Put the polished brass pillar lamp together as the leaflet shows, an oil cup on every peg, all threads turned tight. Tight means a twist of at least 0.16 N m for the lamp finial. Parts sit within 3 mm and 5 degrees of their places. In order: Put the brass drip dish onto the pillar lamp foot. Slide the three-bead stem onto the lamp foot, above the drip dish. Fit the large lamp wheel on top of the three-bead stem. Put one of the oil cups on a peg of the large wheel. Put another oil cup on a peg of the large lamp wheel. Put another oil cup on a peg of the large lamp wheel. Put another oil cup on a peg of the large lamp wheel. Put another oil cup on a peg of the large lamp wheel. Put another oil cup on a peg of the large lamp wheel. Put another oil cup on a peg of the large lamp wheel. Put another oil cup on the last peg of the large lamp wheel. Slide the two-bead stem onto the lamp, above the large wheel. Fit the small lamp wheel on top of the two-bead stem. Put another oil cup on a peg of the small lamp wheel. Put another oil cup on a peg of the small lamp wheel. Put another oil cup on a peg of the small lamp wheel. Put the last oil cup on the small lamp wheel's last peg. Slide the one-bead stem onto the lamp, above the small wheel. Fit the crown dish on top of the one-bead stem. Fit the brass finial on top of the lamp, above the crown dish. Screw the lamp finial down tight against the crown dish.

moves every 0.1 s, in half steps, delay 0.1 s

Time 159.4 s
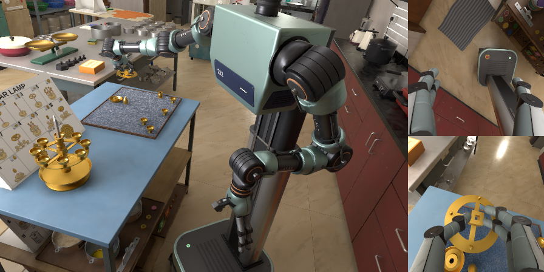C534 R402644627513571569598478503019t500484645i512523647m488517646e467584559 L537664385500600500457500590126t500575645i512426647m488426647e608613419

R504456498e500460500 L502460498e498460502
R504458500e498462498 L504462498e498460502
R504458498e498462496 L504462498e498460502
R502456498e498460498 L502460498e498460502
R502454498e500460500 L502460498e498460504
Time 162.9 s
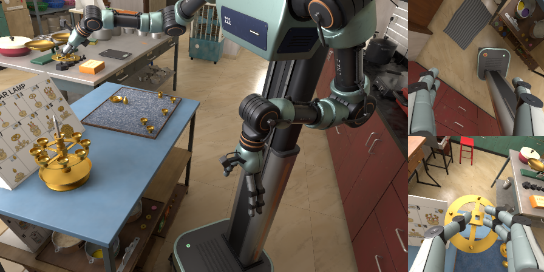C534 R357603542431571516499477597019t500484645i512523647m488518646e475561553 L537628385500600500457500590126t500575645i512426647m488426647e608576419

R510496385498438500500
R517498391498442500500
R525498394500444500500
R531498396500446500500
R539500395498446500500
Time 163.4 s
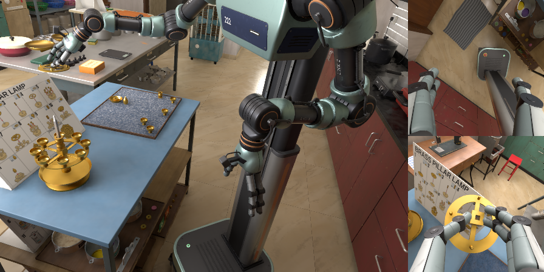C534 R361604511433571477448478583019t500484645i512523647m488518646e476565550 L537628385500600500457500590126t500575645i512426647m488426647e608576420

R543502395498446500500
R551502390500446500500
R557502390500444500500
R561504392500444498500
R563502392500446500500
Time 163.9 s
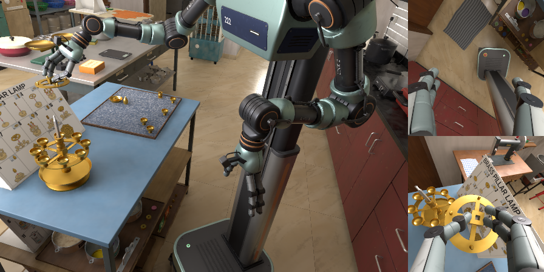C534 R375606480454571447414478546019t500484644i512523647m488518646e476572540 L537628385500600500457500590126t500575645i512426647m488426647e608576420

R565504391500446500500
R563506396498446500500
R551514418498460500500
R536520445500474500500
R520514475500486498500
